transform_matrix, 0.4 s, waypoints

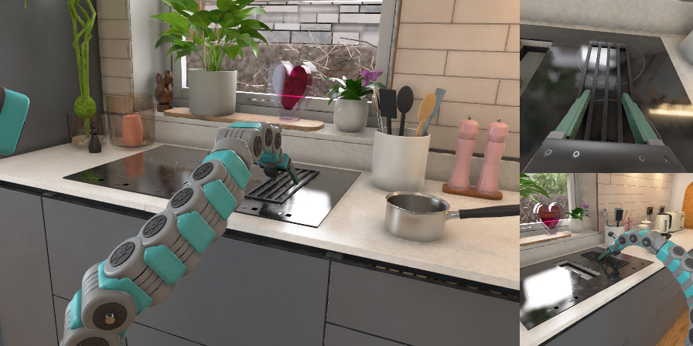R 696 -131 911, 77 -1 -64, -1 -100 0, 59. Camera -471 -551 1291, 88 38 -28, 40 -92 3
matrix: 0.644 -0.014 0.765 0.696 -0.011 -1.000 -0.008 -0.131 0.765 -0.003 -0.644 0.911; gripper: 0.059

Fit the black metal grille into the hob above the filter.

matrix: 0.644 -0.014 0.765 0.698 -0.011 -1.000 -0.008 -0.105 0.765 -0.003 -0.644 0.931; gripper: 0.049
